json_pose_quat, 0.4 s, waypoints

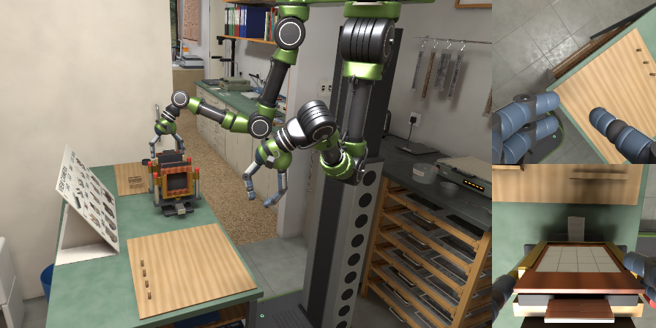R 538 -379 1077, -1 1 -100, -99 -12 1, 99, tips 0 -59 145, 12 50 148, -12 64 146. L 432 328 1199, 26 1 -97, 74 -64 19, 25, tips 0 22 145, 12 -21 147, -12 -21 147. Base. Camera 780 1023 1605, -37 -85 -38, -92 38 4
{"right": {"position": [0.538, -0.379, 1.077], "rotation": [0.000, -0.748, 0.664, 0.005], "gripper": 0.099, "thumb": [0.000, -0.059, 0.145], "index": [0.012, 0.050, 0.148], "middle": [-0.012, 0.064, 0.146]}, "left": {"position": [0.432, 0.328, 1.199], "rotation": [0.051, 0.899, 0.419, 0.119], "gripper": 0.025, "thumb": [0.000, 0.022, 0.145], "index": [0.012, -0.021, 0.147], "middle": [-0.012, -0.021, 0.147]}, "base": [0.000, 0.000, 0.000]}

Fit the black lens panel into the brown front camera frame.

{"right": {"position": [0.538, -0.380, 1.077], "gripper": 0.115, "thumb": [0.000, -0.066, 0.145], "index": [0.012, 0.065, 0.146], "middle": [-0.012, 0.066, 0.147]}, "left": {"thumb": [0.000, 0.021, 0.145], "index": [0.012, -0.020, 0.147], "middle": [-0.012, -0.020, 0.147]}}
